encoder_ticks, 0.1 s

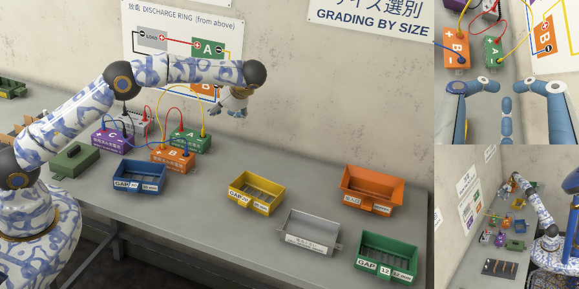R joints 42 47 -20 49 55 93 -29, 559 -344 1054, 48 46 -75, 82 -54 20, 25, tips 0 -21 133, 17 10 132, -18 11 133. Torso joints 472. Base. Camera -566 -753 1690, 79 30 -54, 39 -92 6
2525,2588,1821,2611,2679,3110,1721,25,0,-21,133,17,10,132,-18,11,133,472,0,0,2048

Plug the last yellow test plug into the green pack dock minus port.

done
